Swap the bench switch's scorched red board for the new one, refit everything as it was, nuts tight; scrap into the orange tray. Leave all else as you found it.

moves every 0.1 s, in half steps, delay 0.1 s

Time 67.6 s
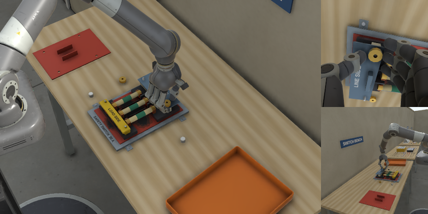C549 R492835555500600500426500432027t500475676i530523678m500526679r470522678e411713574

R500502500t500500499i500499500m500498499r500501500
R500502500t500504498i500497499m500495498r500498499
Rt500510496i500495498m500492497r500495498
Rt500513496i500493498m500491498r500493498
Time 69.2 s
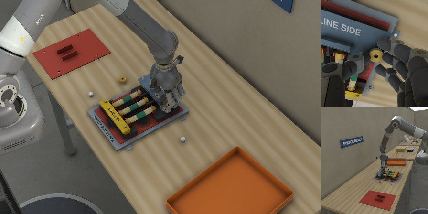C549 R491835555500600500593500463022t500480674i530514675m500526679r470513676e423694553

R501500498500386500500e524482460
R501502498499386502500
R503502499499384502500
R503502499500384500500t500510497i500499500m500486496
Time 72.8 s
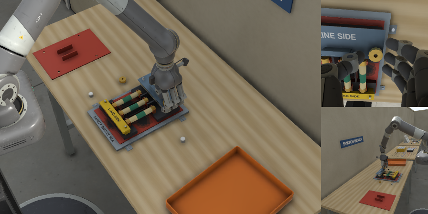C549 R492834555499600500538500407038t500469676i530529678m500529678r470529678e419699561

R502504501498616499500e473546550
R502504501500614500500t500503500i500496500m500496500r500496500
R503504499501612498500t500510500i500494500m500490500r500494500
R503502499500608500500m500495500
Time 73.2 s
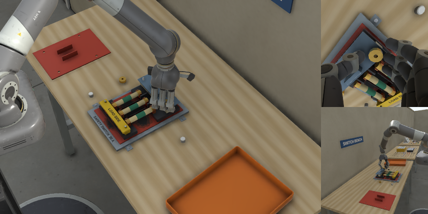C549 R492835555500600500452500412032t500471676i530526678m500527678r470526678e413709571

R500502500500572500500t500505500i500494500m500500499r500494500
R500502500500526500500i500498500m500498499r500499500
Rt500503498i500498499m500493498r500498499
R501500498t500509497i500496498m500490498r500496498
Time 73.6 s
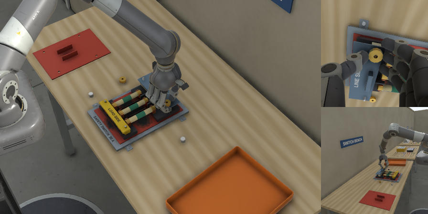C549 R492835555500600500427500432026t500476676i530521678m500525678r470521678e412712574

R500500500500496500500t500513496i500494498m500489498r500494498
R500500500500462500500t500511496i500496499m500491498r500496499
R498500499500416500500t500509497m500489498e511472479
R498500499500392500500i500499500m500488497r500499500
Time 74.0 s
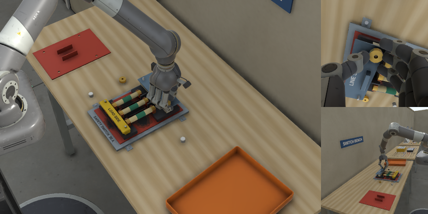C549 R492835555500600500462500408024t500478675i530517676m500526679r470517676e413709571

R498500499500386500500
R498500499500384500500m500489497
R499500497500384500500
R499500497500386500500t500508498
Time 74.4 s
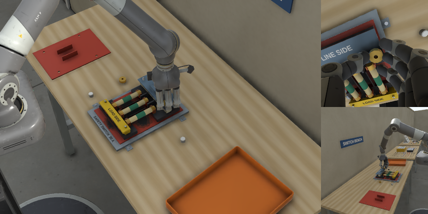C549 R491835555500600499537500407024t500478675i530517676m500525679r470516676e418700562

R499498497500384500500
R499498497502384501500
R501500498502384501500t500508497
R501500498500384500500e525480458
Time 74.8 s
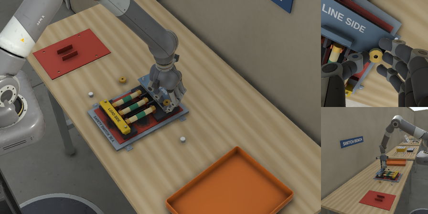C549 R491835554500600500598500482024t500478676i530517676m500525679r470516676e424693551

R501500498500386500500
R501500498500386500500
R501500498499384502500
R503500499499384502500
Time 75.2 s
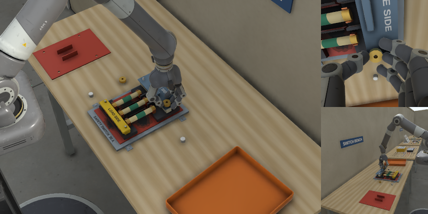C549 R491835554500600500582500557024t500478675i530517676m500525679r470516676e429690541

R502500501502384501500
R502500501502386501500
R502500501500386500500e519498464
R501500503500384500500
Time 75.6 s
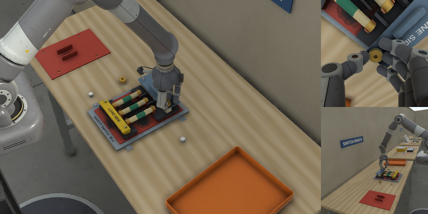C549 R492835554500600500496500600024t500478676i530517676m500525679r470516676e435688531

R500500500500384500500
R502500501500386500500
R502500501500386500500
R499500502499384502500
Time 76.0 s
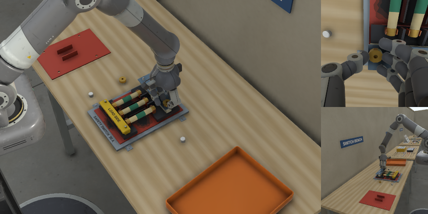C549 R492835554500600500420500560024t500478675i530517676m500525679r470516676e439688522

R499500502499386502500m500490497
R500500500500422500500t500504499m500496499e510504478
R500498500500470500500t500499500m500501500
R498496499500530500500t500498500i500502500m500502500r500502500
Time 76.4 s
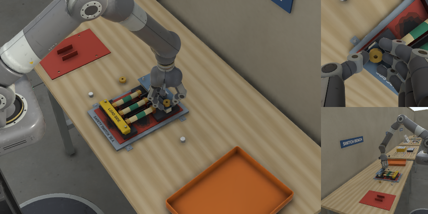C549 R492834554500600499401500517025t500477676i530517676m500526679r470516676e442690517

R499496497500584500500t500497500i500504500m500503500r500504500
R499496497500610500500t500496500i500505500m500504500r500505500
R498498499500616500500t500494500i500509501m500505500r500509501
R498500499500616500500t500494500i500508501m500501499r500508501e478496545
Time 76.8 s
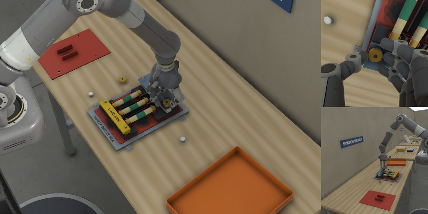C549 R492834554500600500440500580034t500473676i530522677m500530679r470521677e438688523

R498500499500616500500i500507501r500507501
R498498499500616500500
R498500499498616499500
R498500499498616499500
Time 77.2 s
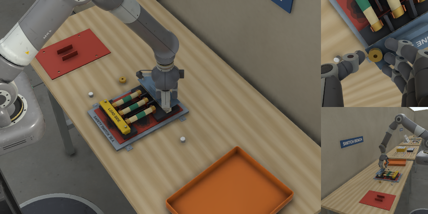C549 R492834554500600500525500597037t500469676i530528678m500530678r470528678e433688533

R497500501500614500500
R497500501500614500500
R497500501500616500500e474512552
R499500502500616500500
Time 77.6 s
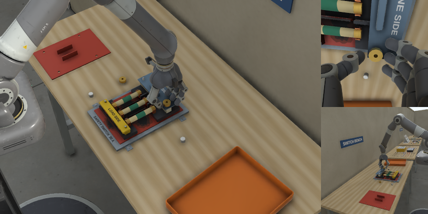C549 R491834554500600500591500541037t500469676i530528678m500530678r470528678e428690543

R499500504500614500500
R501500503498614499500
R500500500498616499500
R501500503500616500500
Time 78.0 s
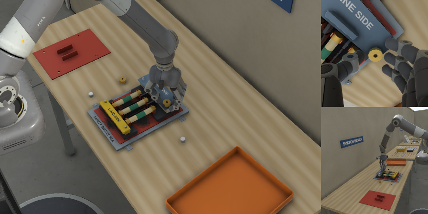C549 R491834555500600500589500454037t500469676i530528678m500530678r470528678e422694554

R501502503500614500500
R502502501500614500500e473536550
R502502501500616500500
R502504501498616499500
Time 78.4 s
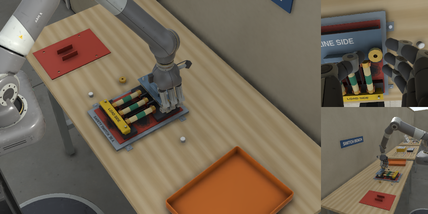C549 R492834555499600500509500400037t500469676i530528678m500530678r470528678e417701564

R503504499498616499500t500502500i500499501m500498500r500499501
R503504499501614498500t500510500i500491501m500490500r500491501
R501502498501610498500t500502500i500499500m500498500r500499500
R501502498500580500500t500503500i500497500m500499500r500497500
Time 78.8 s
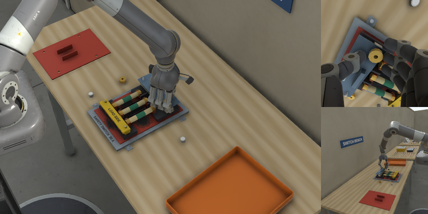C549 R492835554500600500432500427029t500474676i530524678m500526679r470524678e412711573

R500502500500534500500t500502500i500499499m500498499r500499499
Rt500505499i500496499m500496499r500496499
R500500500t500508498i500494499m500493499r500494499
Rt500509497i500494499m500493498r500494499
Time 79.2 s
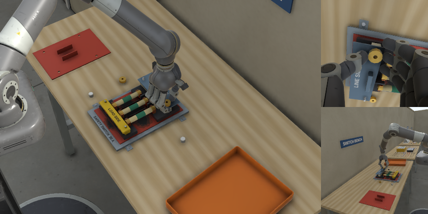C549 R492835555500600500426500432026t500476675i530521677m500526678r470520677e411712574

R500500500500470500500m500493498
R498500499500422500500i500497499m500491497r500497499
R498498499500394500500t500507498m500491498
R498498499500386500500e520462465
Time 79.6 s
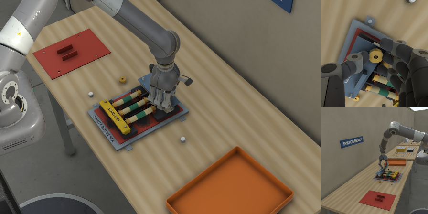C549 R492835555500600500468500405024t500478675i530517676m500525678r470517676e414706569

R498500499500386500500
R498498499500386500500i500499500r500499500
R499498497500386500500
R499500497500386500500
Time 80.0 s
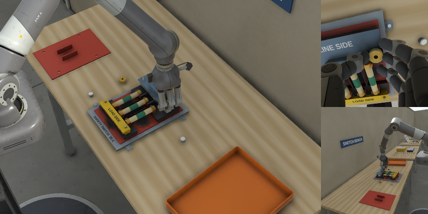C549 R491835555500600500553500415024t500478675i530516676m500525679r470516676e419698560

R499500497500386500500
R499500497500386500500
R499500497500386500500
R501498498499386502500
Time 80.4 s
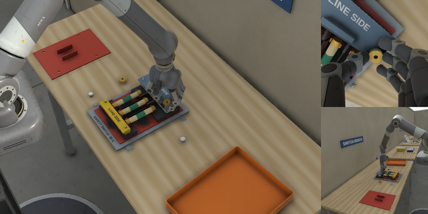C549 R491835554500600500599500487024t500478675i530516676m500525679r470516676e425692549

R501498498499386502500e524486460
R501500498500386500500
R501500498500386500500t500507498m500490497
R503500499502388501500
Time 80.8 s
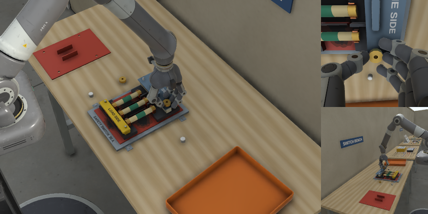C549 R491835554500600499573500568024t500478675i530516676m500526679r470516676e430689540

R503500499501388503500
R502500501500386500500
R502500501500386500500
R502498501500386500500e517500463
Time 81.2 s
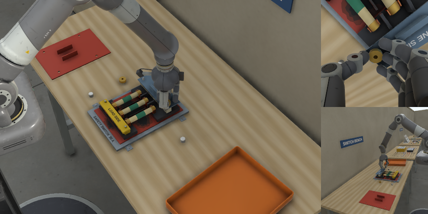C549 R492835554500600500494500600024t500478675i530516676m500525679r470516676e436688529

R502500501500386500500
R501500503500386500500
R499500502500388500500
R499500502500388500500i500499500r500499500
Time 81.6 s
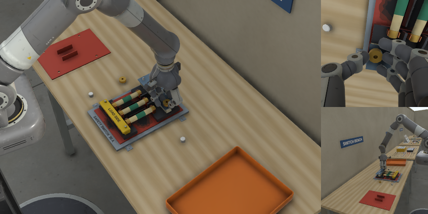C549 R492835554500600500413501550024t500478675i530516676m500525679r470516676e440689521

R499498502499416502500t500503499m500495499
R500498500499464502500t500499500i500501500m500501500r500501500
R498496499500524500500t500498500i500502500m500502500r500502500
R498494499500578500500t500497500i500504500m500503500r500504500e484490528
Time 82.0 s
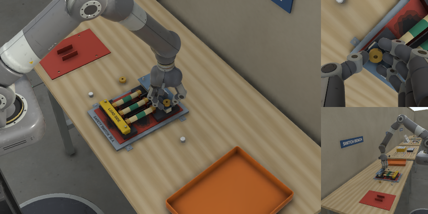C549 R492834554500600499406500534027t500476676i530516676m500527679r470516676e441689518

R498496499500606500500t500496500i500505500m500504500r500505500
R498498499500614500500t500494500i500509501m500505500r500509501
R499500497500614500500i500509501m500501499r500509501
R499498497500612500500t500496500i500507501r500507501
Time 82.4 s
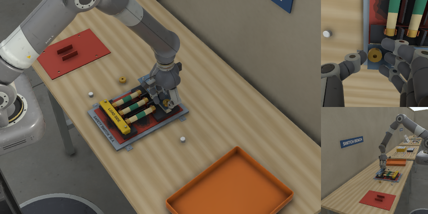C549 R492834554499600500463500593036t500471676i530524677m500531679r470524677e437688526

R498498499500612500500i500504501r500504501e476500547
R499500502500612500500m500499500r500503501
R497500501498612499500
R498500499498612499500i500501500
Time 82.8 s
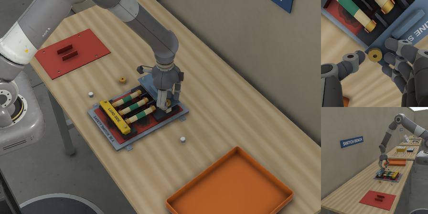C549 R492834554500600500556500583037t500469676i530528678m500529678r470529678e432688536

R497500501500614500500
R499500502500612500500
R499500502500612500500
R499500502500612500500
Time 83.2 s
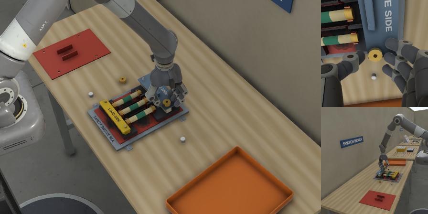C549 R491834554500600500600500509037t500469676i530529678m500529678r470529678e427690545

R500500500498612499500e474520552
R499502502498612499500
R501500504500612500500
R502500501500614500500
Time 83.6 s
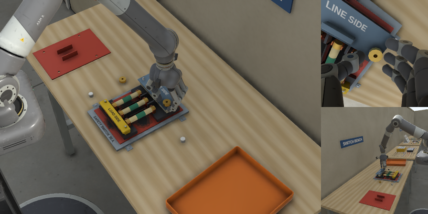C549 R492833555499600500571500430037t500469676i530529678m500529678r470529678e421695556

R503502499500614500500
R502504501500612500500e473538548
R502504501498612499500
R500504500498612499500m500499500r500499500
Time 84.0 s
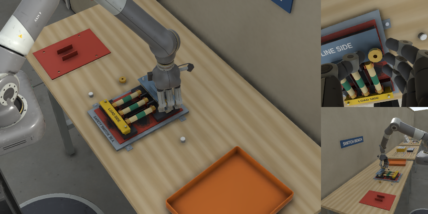C549 R492834555499600500491500400037t500469676i530529678m500529678r470529678e416703566

R501502498500612500500t500505500i500491500m500491500r500495500
R503502499500612500500i500490500m500494500
R503502499498582499500i500496500m500495500r500495500
R500502500500534500500t500505500i500496500m500501499r500495500
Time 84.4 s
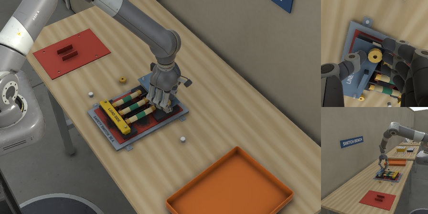C549 R492834555499600500431499427029t500473676i530521678m500525679r470524678e412712573

R500500500501506498500t500504500r500495500
R500500500t500504500r500496500
Rt500501500i500500499m500497500r500500499
R500500500499470502500t500504498i500499499m500494499r500499499
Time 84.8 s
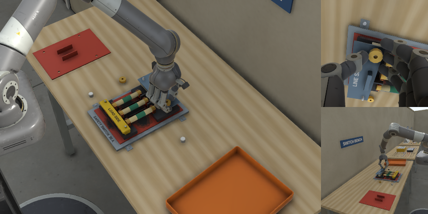C549 R492835555500600500429500429027t500476676i530519678m500527678r470520678e411712574

R498500499499426502500t500507497i500497499m500492499r500498499
R498500499500396500500t500508497
R498500499500386500500i500497499r500497499
R498500499500386500500m500492498e522462461
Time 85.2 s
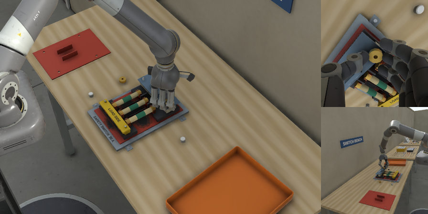C549 R492835555500600500492500400025t500478675i530517677m500525678r470518677e416704567

R498500499500386500500i500498500
R499498497500384500500t500507498r500499500
R499498497502386501500
R499500497502386501500r500499500
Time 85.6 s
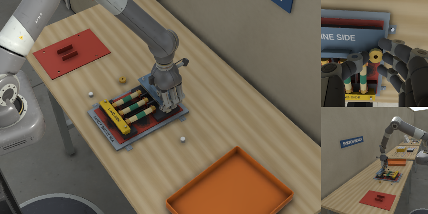C549 R491835555500600500572500431024t500478675i530515677m500525678r470517676e421696557

R499500497500386500500
R501500498500386500500e522480459
R501500498499386502500
R501498498499386502500
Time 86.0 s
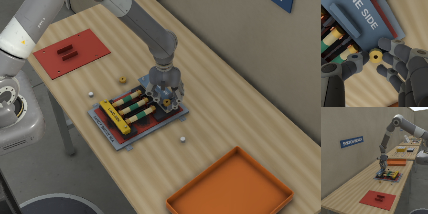C549 R491834554500600500597500523024t500478675i530515677m500525678r470516676e426691547

R501500498500386500500
R501500498500386500500
R503500499500386500500
R503500499501384503500
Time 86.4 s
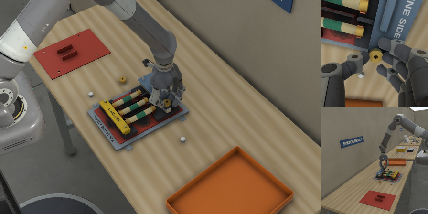C549 R491834554501600500553500585024t500478675i530515677m500525678r470516676e432688536

R502500501499384502500
R502500501500386500500e519498464
R502500501500386500500
R501500503500386500500
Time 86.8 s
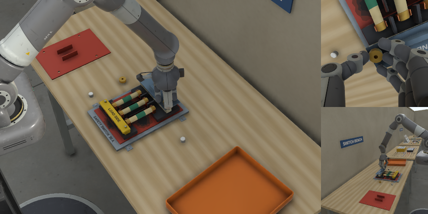C549 R492834554500600500468500595024t500478675i530515677m500525678r470516676e437688527

R501500503500386500500
R499500502500386500500
R499500502499386502500t500508498m500491498r500499500
R499500502499412502500t500504499m500495499e513506473
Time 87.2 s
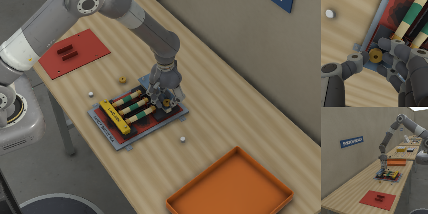C549 R492834554500600499406500535024t500478675i530515677m500525678r470516676e441689518

R500498500502460501500t500501500m500501500r500501500
R498496499500518500500t500498500i500502500m500501500r500502500
R498496499500574500500t500497500i500503500m500503500r500504500
R498496499500606500500t500496499i500505500m500504499r500505500
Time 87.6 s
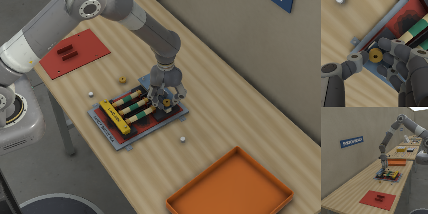C549 R492834554500600500415500552029t500475676i530517677m500528679r470518676e440688519

R499498497500614500500t500493500i500510501m500506500r500509501
R499498497500614500500i500510501m500502500r500509501e476496545
R499498497500616500500i500508501m500499500r500507501
R497500501500614500500i500505501r500504501
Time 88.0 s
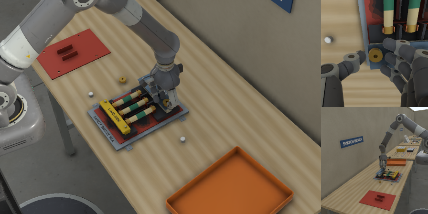C549 R492833554500600500476500597037t500470676i530526678m500531678r470527677e435687527

R498500499500614500500
R498500499498614499500
R497500501498614499500i500501500r500501500
R497500503500614500500
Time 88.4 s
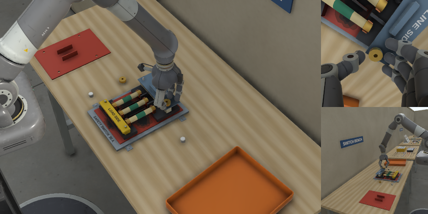C549 R491833554500600500560500580037t500469676i530529678m500529678r470528678e431688537

R497500501500614500500
R500500500500614500500e476514551
R499500502500614500500
R499500502500614500500
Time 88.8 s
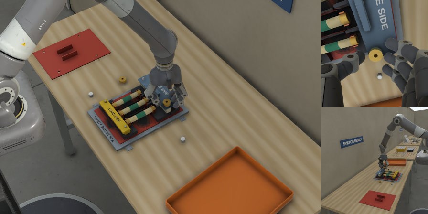C549 R491833555500600500600500493037t500469676i530529678m500529678r470529678e426691547

R500500500500614500500
R502500501500614500500
R501500503498614499500
R501502503498614499500e472534552
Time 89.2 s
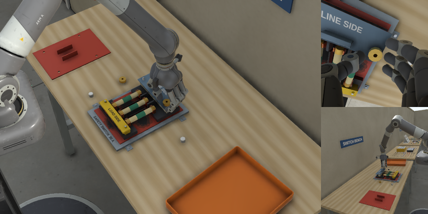C549 R491833555499600500566500425037t500469676i530529678m500529678r470529678e420696557

R502504501500614500500
R502504501501614498500
R503504499500612500500
R503504499500614500500t500508500i500495500m500494500r500492500
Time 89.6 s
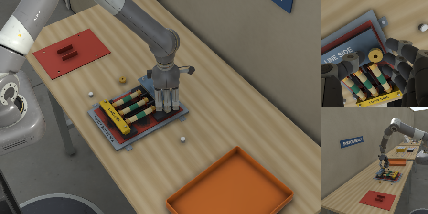C549 R492834555500600500484500401037t500469676i530529678m500529678r470529678e415704567

R503502499498614499500t500509500r500490500e474550544
R500502500498588499500t500505500i500495500m500494500r500495500
R499502502500540500500t500505500i500495500m500500499r500495500
Rt500499500i500495500m500500499
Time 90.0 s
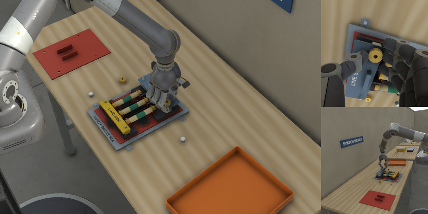C549 R492834555500600500429500429027t500476676i530524678m500526679r470521678e411712574

R501500498500500500500t500502500i500499500m500497499r500499500
Rt500505498i500499499m500494499r500499499
Rt500509497i500498499m500492499r500497499
R500500500500474500500t500509497
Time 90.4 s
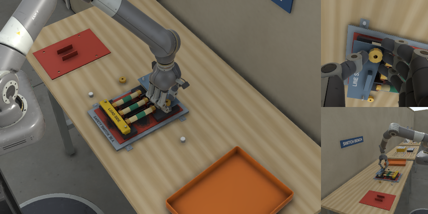C549 R492835555500600500431500428025t500477675i530520677m500525679r470518677e411712574

R500500500500430500500t500509497i500497499m500492498r500497499
R498498499500398500500
R499498497500390500500r500498499
R499500497500390500500m500491498r500499500
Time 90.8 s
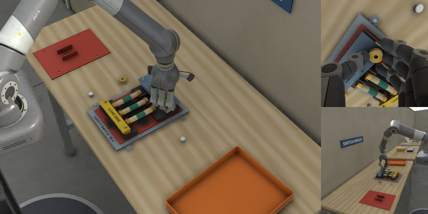C549 R492834555500600499500499400024t500478675i530518677m500526679r470516676e415704567

R499500497500390500500e522466461
R499498497502390501500
R499498497502390501500
R501500498500390500500
